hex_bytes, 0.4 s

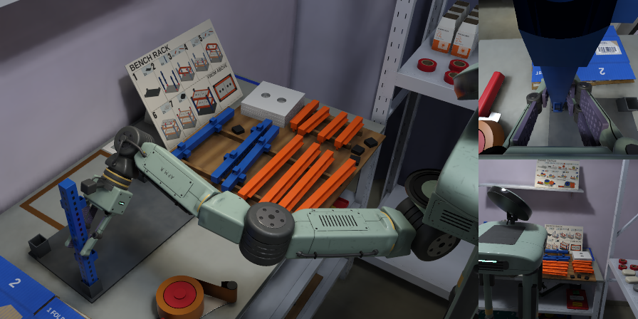R -325 871 773, -45 67 -59, -80 -1 60, 24. Base. Camera 1043, 1 63 78, 100 -2 0

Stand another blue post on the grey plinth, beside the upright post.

800800800800800800AC4800800800
